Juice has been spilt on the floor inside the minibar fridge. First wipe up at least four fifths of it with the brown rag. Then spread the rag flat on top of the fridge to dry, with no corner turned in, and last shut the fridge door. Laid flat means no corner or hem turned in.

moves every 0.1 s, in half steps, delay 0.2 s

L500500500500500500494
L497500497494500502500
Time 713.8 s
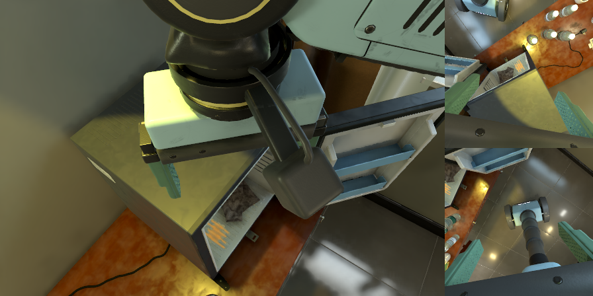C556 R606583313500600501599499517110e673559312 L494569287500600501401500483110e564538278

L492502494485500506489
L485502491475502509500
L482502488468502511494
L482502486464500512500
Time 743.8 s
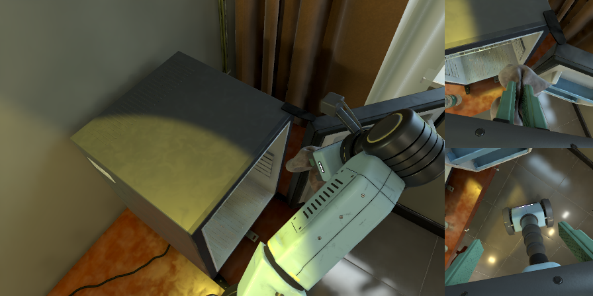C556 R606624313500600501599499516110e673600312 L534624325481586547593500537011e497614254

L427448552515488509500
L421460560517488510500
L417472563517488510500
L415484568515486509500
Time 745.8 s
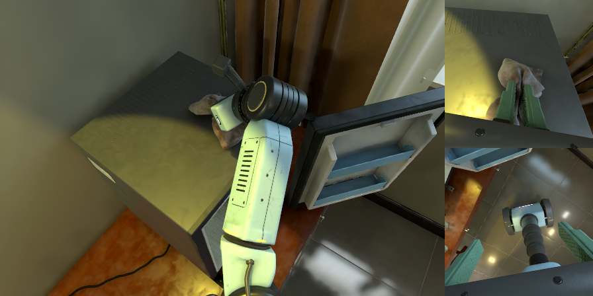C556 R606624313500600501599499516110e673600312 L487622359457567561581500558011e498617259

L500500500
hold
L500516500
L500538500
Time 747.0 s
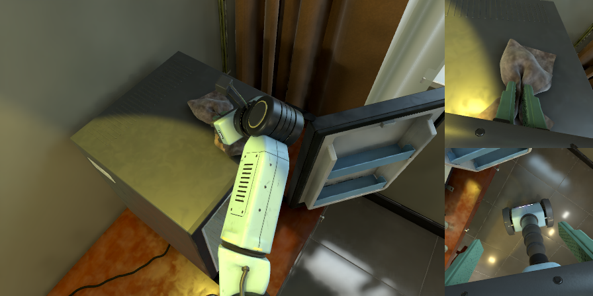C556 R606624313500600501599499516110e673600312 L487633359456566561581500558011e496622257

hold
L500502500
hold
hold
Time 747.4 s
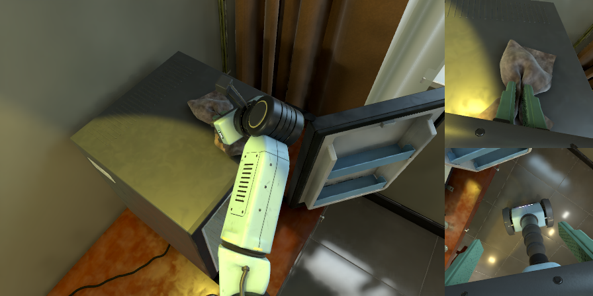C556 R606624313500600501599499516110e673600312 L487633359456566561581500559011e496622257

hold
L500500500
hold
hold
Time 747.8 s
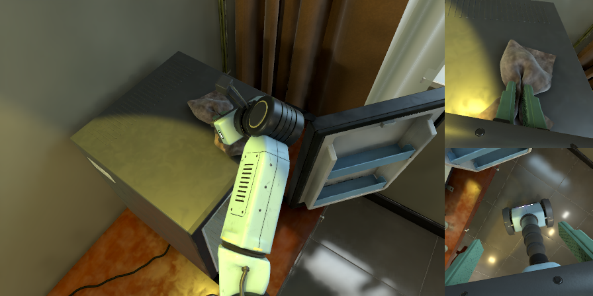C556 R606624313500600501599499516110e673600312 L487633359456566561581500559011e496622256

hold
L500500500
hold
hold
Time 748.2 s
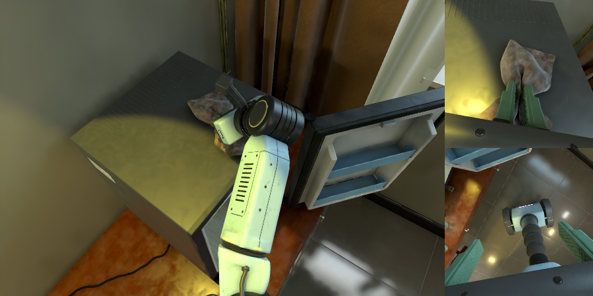C556 R606624313500600501599499516110e673600312 L487632359456566561581500559011e496622256

hold
L500500500500500500514
L500502500500500500503
L498502501500500500521
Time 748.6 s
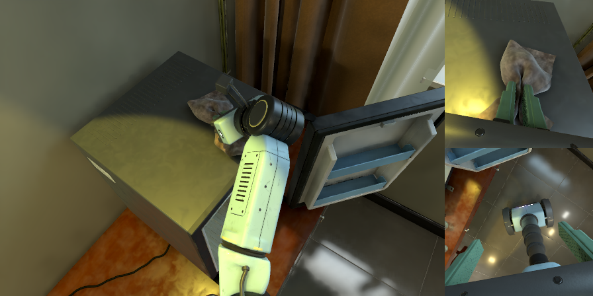C556 R606624313500600501599499516110e673600312 L487632359456566561581500559011e496622257

hold
L500500500
hold
hold
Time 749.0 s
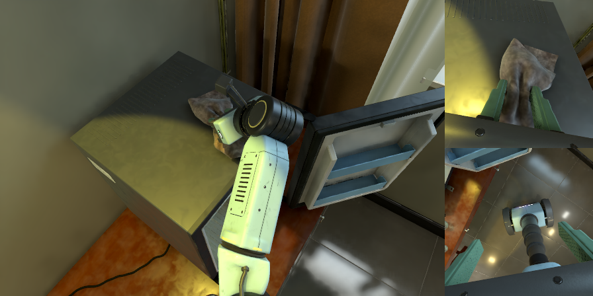C556 R606624313500600501599499516110e673600312 L487632359456566561581500558038e496622256

hold
hold
hold
hold
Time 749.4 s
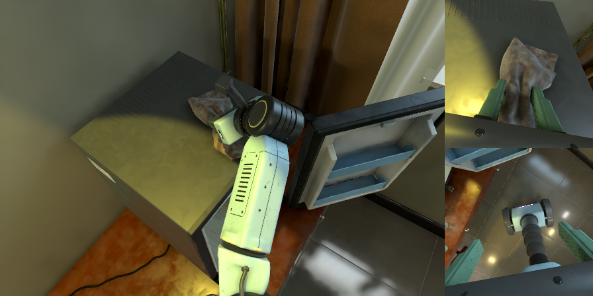C556 R606624313500600501599499516110e673600312 L487632359456566561581500558038e496622256

hold
hold
hold
hold
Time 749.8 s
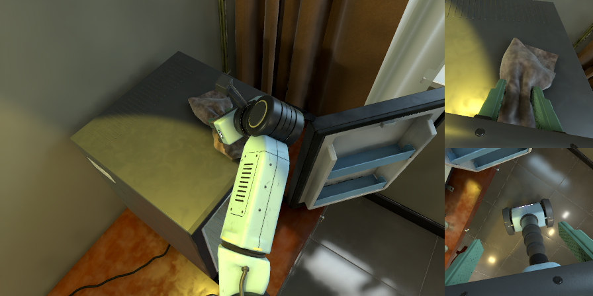C556 R606624313500600501599499516110e673600312 L487632359456566561581500558038e496622256

hold
hold
hold
hold
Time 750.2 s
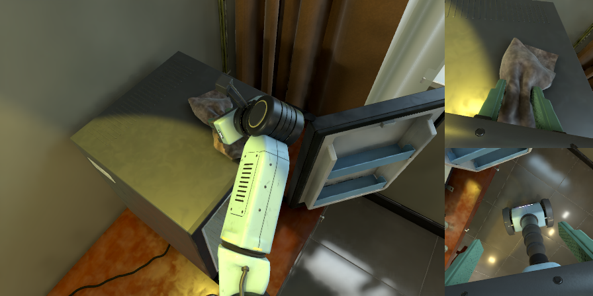C556 R606624313500600501599499516110e673600312 L487632359456566561581500558038e496622256

hold
hold
hold
hold
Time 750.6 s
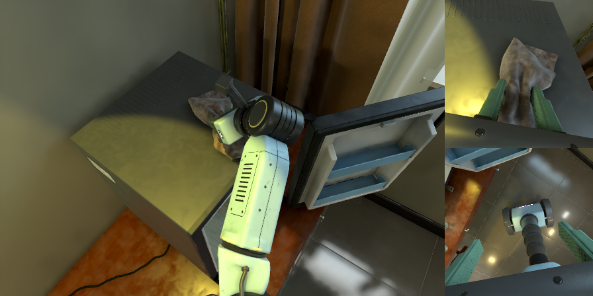C556 R606624313500600501599499516110e673600312 L487632359456566561581500558038e496622256

hold
hold
hold
hold
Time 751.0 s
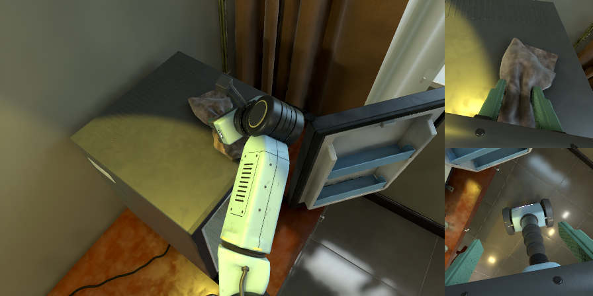C556 R606624313500600501599499516110e673600312 L487632359456566561581500558038e496622256

hold
hold
hold
hold
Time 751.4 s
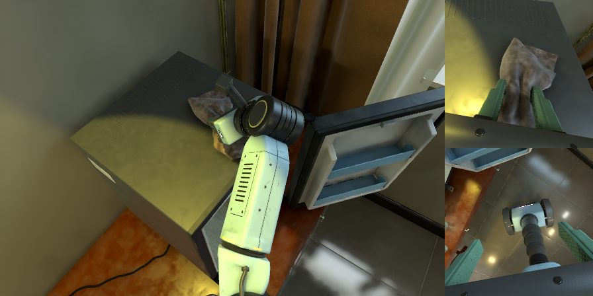C556 R606624313500600501599499516110e673600312 L487632359456566561581500558038e496622256

hold
hold
hold
hold
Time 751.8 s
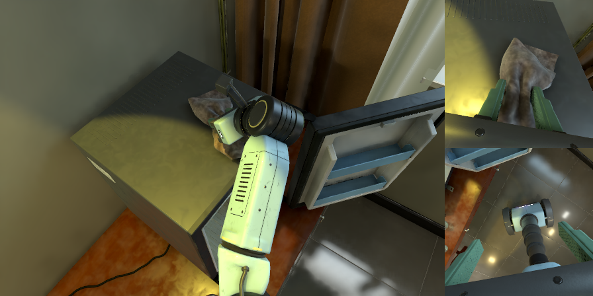C556 R606624313500600501599499516110e673600312 L487632359456566561581500558038e496622256

hold
hold
hold
hold
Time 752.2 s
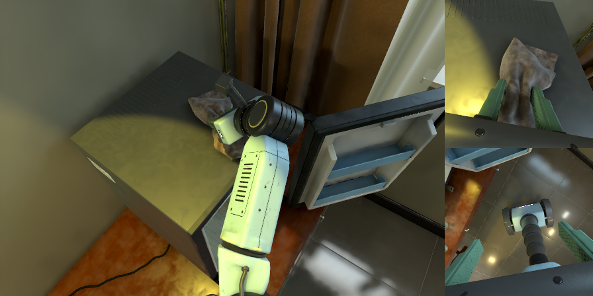C556 R606624313500600501599499516110e673600312 L487632359456566561581500558038e496622256

hold
hold
hold
hold
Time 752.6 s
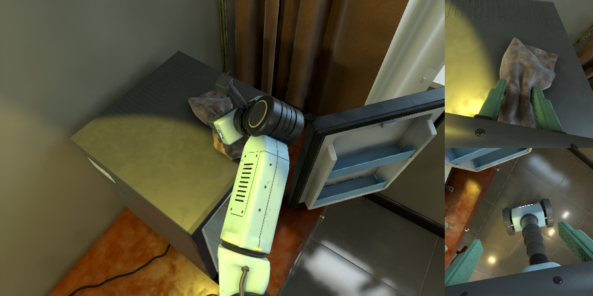C556 R606624313500600501599499516110e673600312 L487632359456566561581500558038e496622256

hold
hold
hold
hold
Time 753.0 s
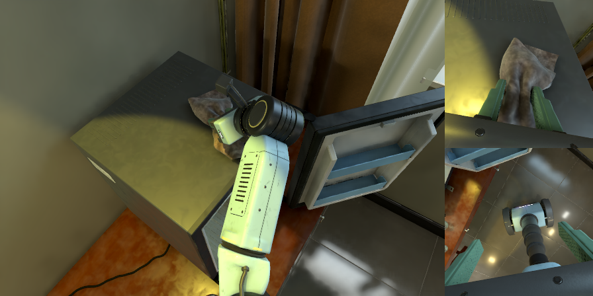C556 R606624313500600501599499516110e673600312 L487632359456566561581500558038e496622256

hold
hold
hold
hold
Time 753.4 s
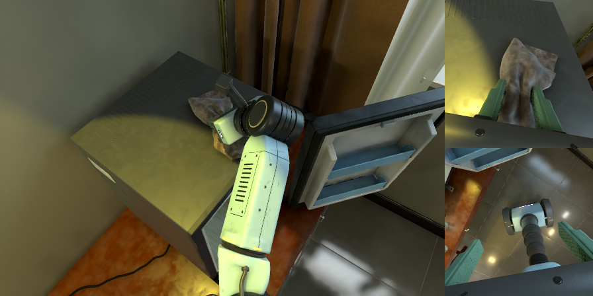C556 R606624313500600501599499516110e673600312 L487632359456566561581500558038e496622256

hold
L500500500500500500523
hold
hold
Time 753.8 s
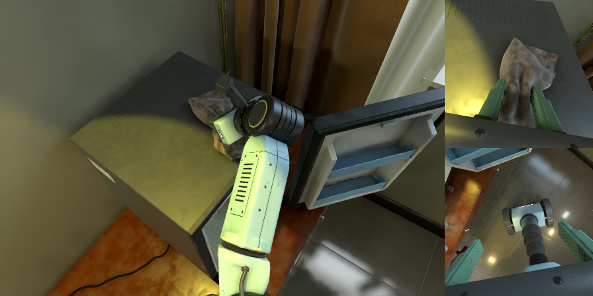C556 R606624313500600501599499516110e673600312 L487632359456566561581500558038e496622256

hold
L500500500500500500523
L498504501
L498504501498500501505
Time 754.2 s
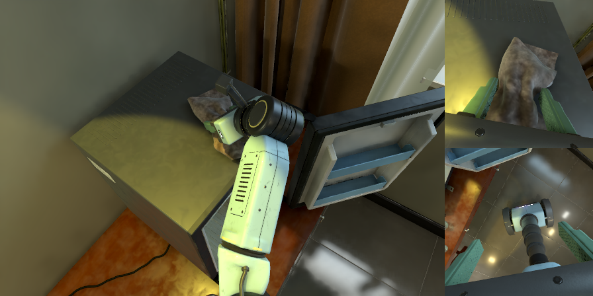C556 R606624313500600501599499516110e673600312 L487632359456566561581500558068e496622256

L500480500
L504450501498502499475
L512454499498506499500
L518476497498510499469
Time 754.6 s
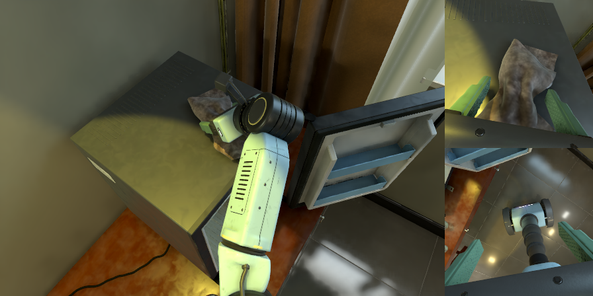C556 R605624313500600501599499516110e673600312 L487630359456567560581501558073e497621257

L519492495497512497500
L521498494495514497476
L520500497495512497500
L516500498498510499500
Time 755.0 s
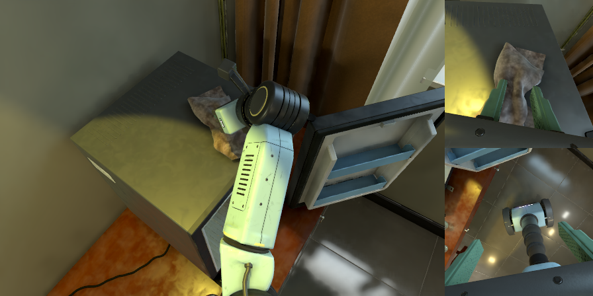C556 R606624313500600501599499516110e673600312 L490625358462569562585500552028e498619258

L510500499
hold
hold
hold
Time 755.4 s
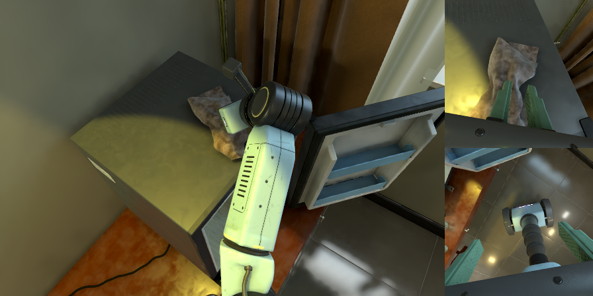C556 R606624313500600501599499516110e673600312 L493625358466570563588501547021e497619257

L500496516499492498500
L499492535499484498500
L498494556500478500500
L495502566501476502500
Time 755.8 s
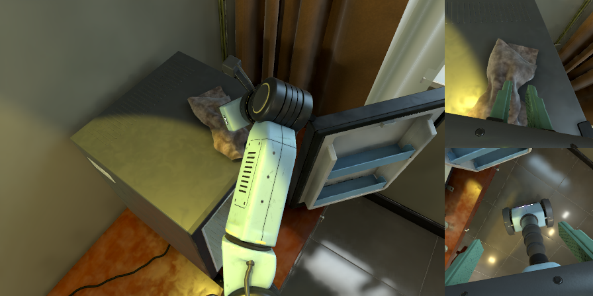C556 R605624313500600501599499516110e673600312 L493624360465570561587500550021e498618259

L488520565501484502500
L482538558
L485542537500498500500
L493536514
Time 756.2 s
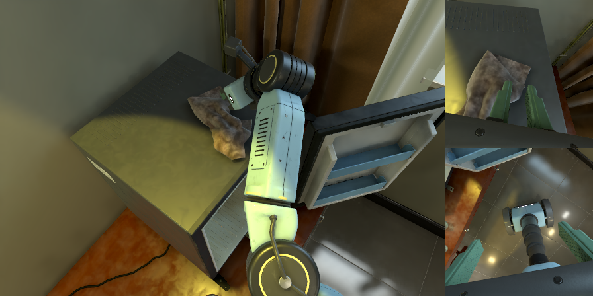C556 R606624313500600501599499516110e673600312 L492626374457570556579500561021e508616272

L498524501
L499514498
hold
L500504500
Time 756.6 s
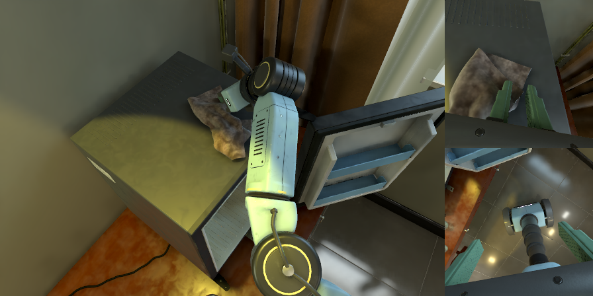C556 R606624313500600501599499516110e673600312 L490633377456571556579500562021e510618275

L500502500
hold
hold
L499502502
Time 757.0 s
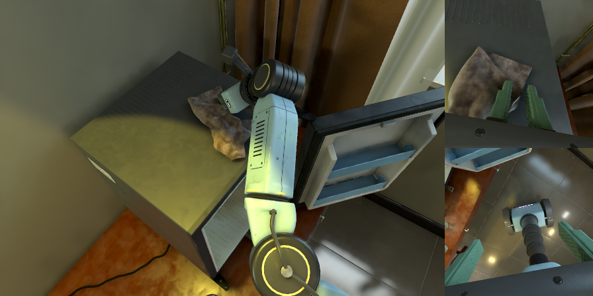C556 R606624313500600501599499516110e673600312 L490634377456570556579500562021e510619275

L499502502500500500490
L499502502500500500490
L500502500500500500491
L500502500500500500494
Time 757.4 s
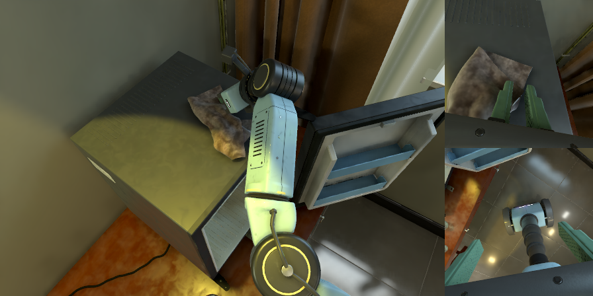C556 R606624313500600501599499516110e673600312 L490634377456571556579500562012e510619275

L500500500500500500495
hold
hold
hold
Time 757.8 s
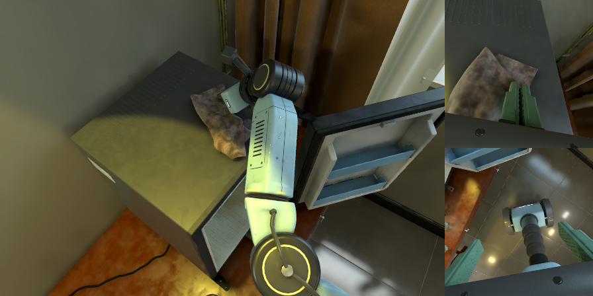C556 R606624313500600501599499516110e673600312 L490634377456570556579500561003e510619275

hold
hold
hold
hold
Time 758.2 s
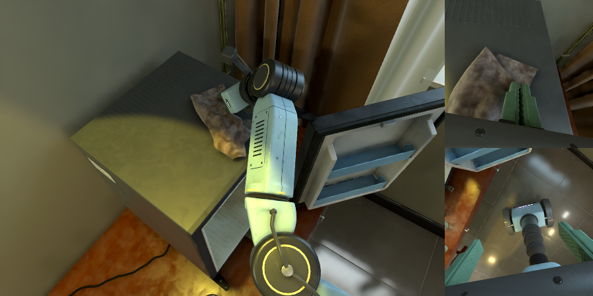C556 R606624313500600501599499516110e673600312 L490634377456570556579500561003e510619275

hold
hold
hold
hold
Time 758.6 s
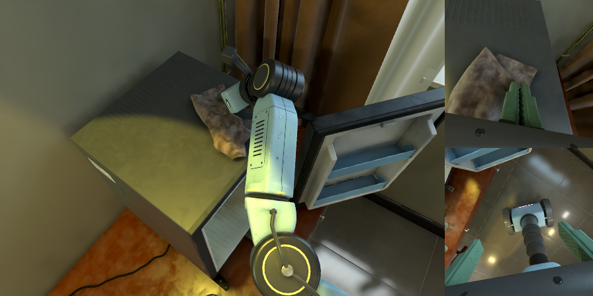C556 R606624313500600501599499516110e673600312 L490634377456570556579500561003e510619275

hold
hold
hold
hold
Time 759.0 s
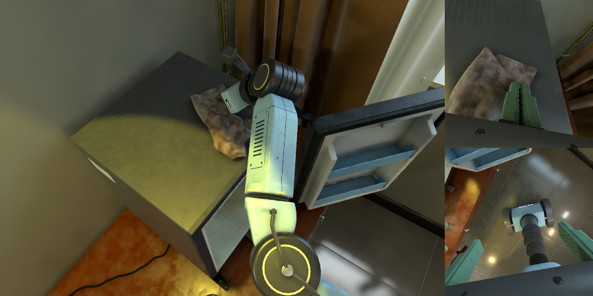C556 R606624313500600501599499516110e673600312 L490634377456570556579500561003e510619275

hold
hold
hold
hold
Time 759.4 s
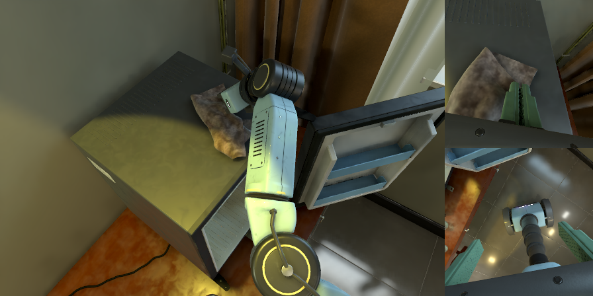C556 R606624313500600501599499516110e673600312 L490634377456570556579500561003e510619275

hold
hold
hold
hold
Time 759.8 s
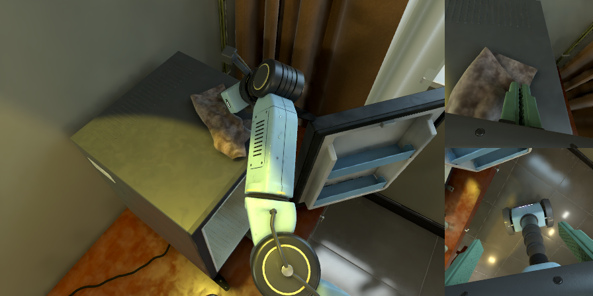C556 R606624313500600501599499516110e673600312 L490634377456570556579500561003e510619275

hold
hold
hold
hold
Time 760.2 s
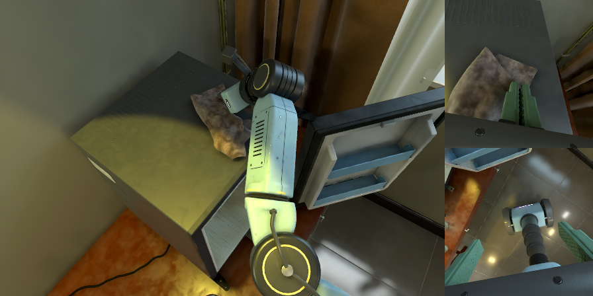C556 R606624313500600501599499516110e673600312 L490634377456570556579500561003e510619275

hold
hold
hold
hold
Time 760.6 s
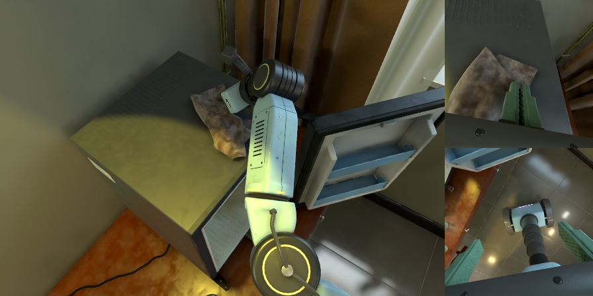C556 R606624313500600501599499516110e673600312 L490634377456570556579500561003e510619275

hold
hold
hold
hold
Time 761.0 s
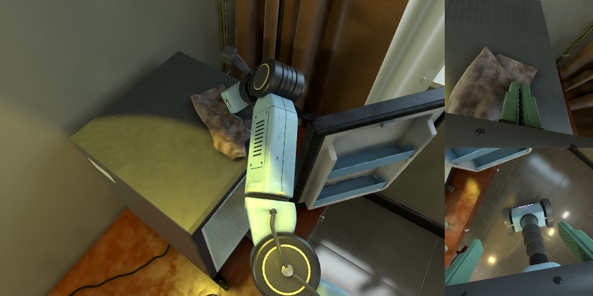C556 R606624313500600501599499516110e673600312 L490634377456570556579500561003e510619275

hold
hold
hold
hold
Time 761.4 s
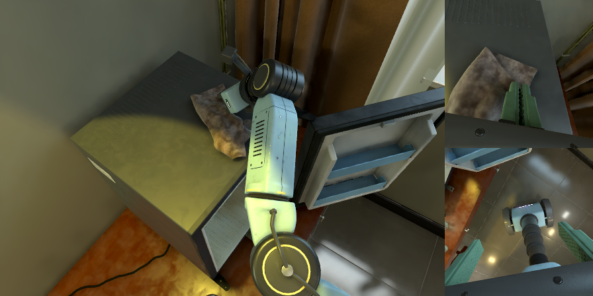C556 R606624313500600501599499516110e673600312 L490634377456570556579500561003e510619275

hold
hold
hold
hold
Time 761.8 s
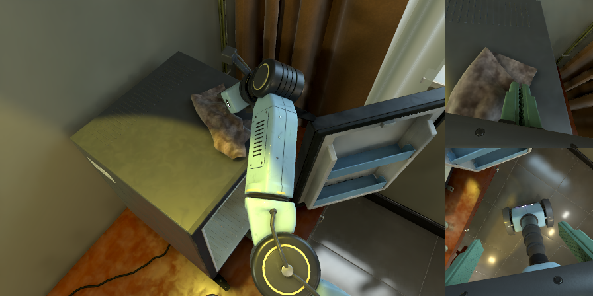C556 R606624313500600501599499516110e673600312 L490634377456570556579500561003e510619275

hold
hold
hold
hold
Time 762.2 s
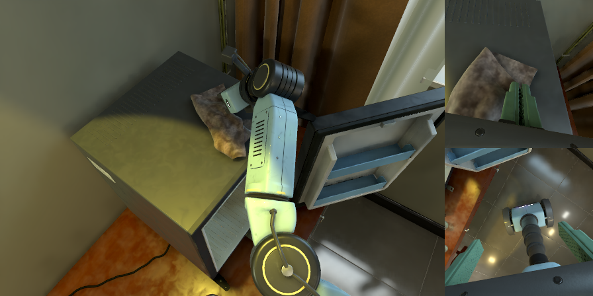C556 R606624313500600501599499516110e673600312 L490634377456570556579500561003e510619275

L493482498501502498500
L488462495503502495500
L485452491504502493500
L487454491504502493500
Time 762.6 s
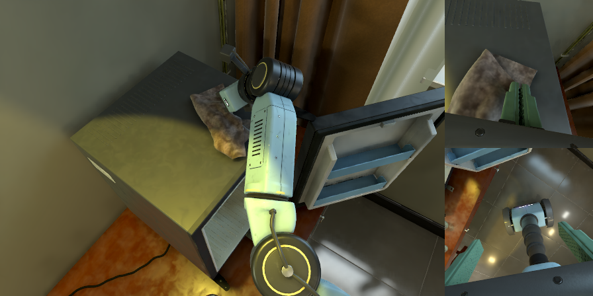C556 R606624313500600501599499516110e673600312 L489631377458571557579499561003e510619275

L490474494503500495500
L498490499
hold
hold
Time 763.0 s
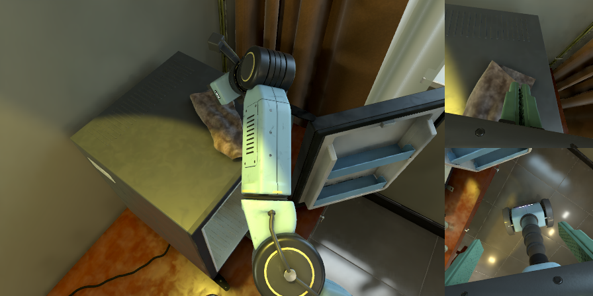C556 R606624313500600501599499516110e673600312 L487624375461571559580494560003e511615275

hold
L489488497501500498500
L475476490502502493500
L463466485504502491500
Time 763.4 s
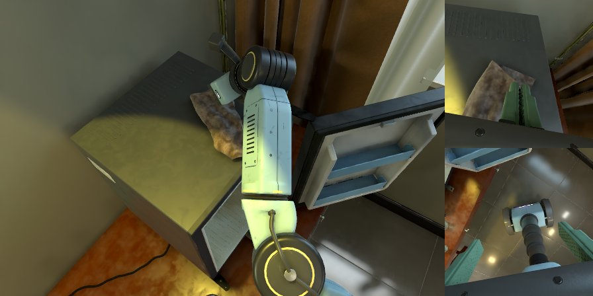C556 R606624313500600501599499516110e673600312 L487624375461571559580494560003e511615275

L453464479506502490500
L448468476506502490500
L441480474504502491500
L440490475504502493500
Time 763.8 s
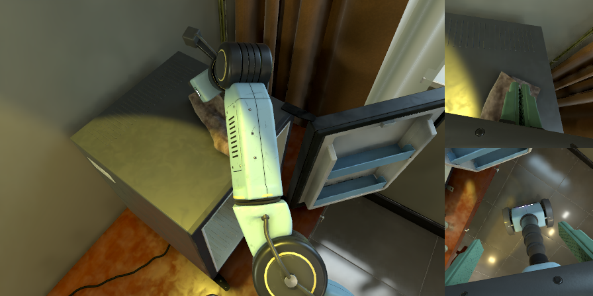C556 R606624313500600501599499516110e673600312 L479616372467571562580487559003e511612273

L441500474506502492500
L441510472506502492500
L442520470504502491500
L444528469504500493500
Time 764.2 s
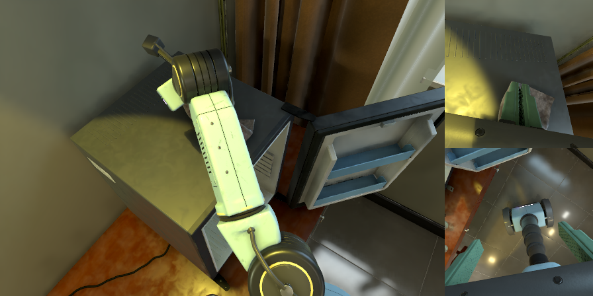C556 R606624313500600501599499516110e673600312 L466615366472571565580479557003e509611271

L449532472504502493500
L449538472504502493500
L453542471504502491500
L453542471506502490500
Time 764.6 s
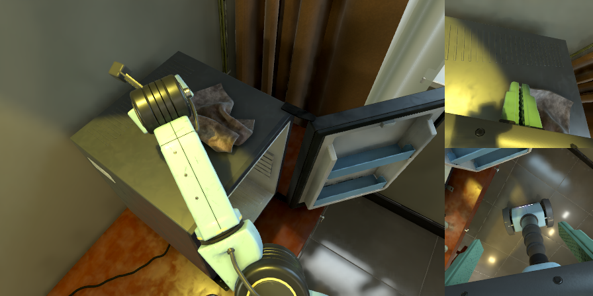C556 R606624313500600501599499516110e673600312 L456620361476570567579474555003e505614267

L454538469506502490500
L462528473504502491500
L470522479504502493500
L485512490
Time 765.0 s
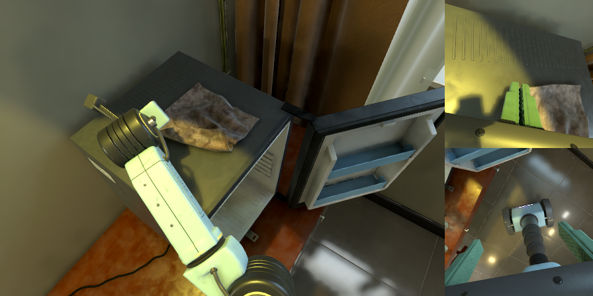C556 R606624313500600501599499516110e673600312 L445628355482569570578466553003e502618264

hold
hold
hold
L501500502499500498518
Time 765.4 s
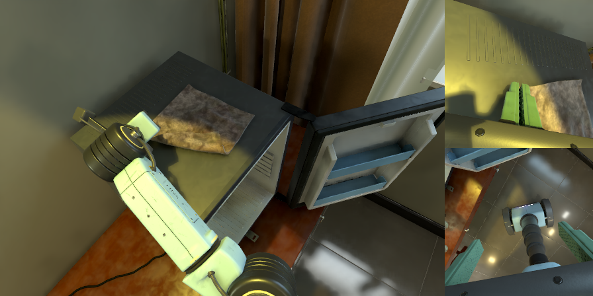C556 R606624313500600501599499516110e673600312 L441631352485568572577463551003e502617265

L500500500
L502498501500500500500
hold
L499498498
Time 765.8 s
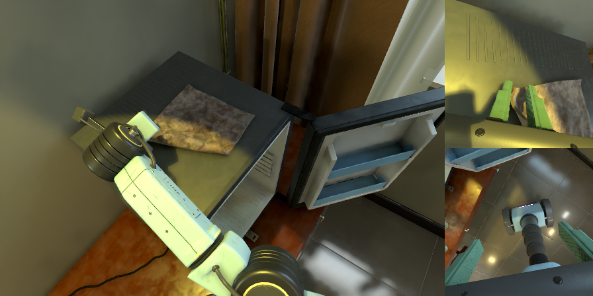C556 R606624313500600501599499516110e673600312 L441631352486569571577462551021e504615267

L504482491
L511468480
L523462477497494503500
L537468482493488506500
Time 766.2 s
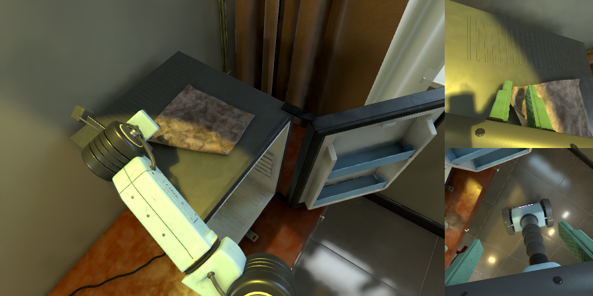C556 R606624314500600501599499516110e673600312 L442629351485568571577463552021e502617264

L554480494492482510500
L566494501489478513500
L572500506487474514500
L574498507488472516500
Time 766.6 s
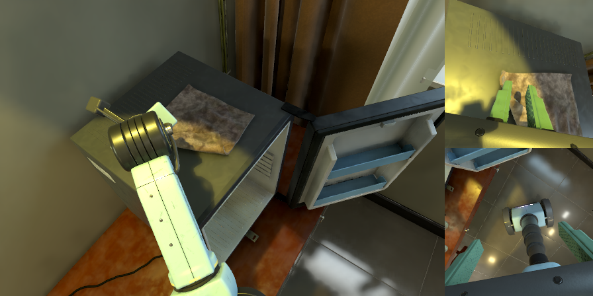C556 R606624313500600501599499516110e673600312 L451623347474571566573470561021e495620253

L574498507488472516500
L574498505487472514500e517480526
L576498505487472514500
L573498503485474514500
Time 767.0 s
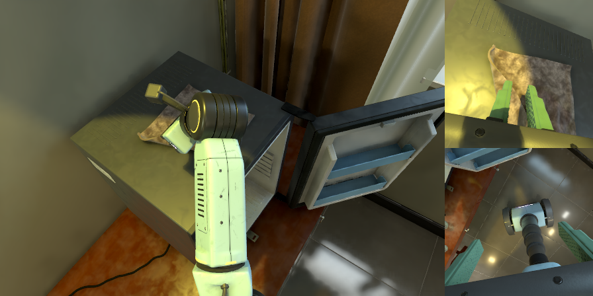C556 R606624313500600501599499516110e673600312 L467624348454572551561484577021e495620254

L565500503487478514500
L552500503490482511500
L531500500495488505500
hold
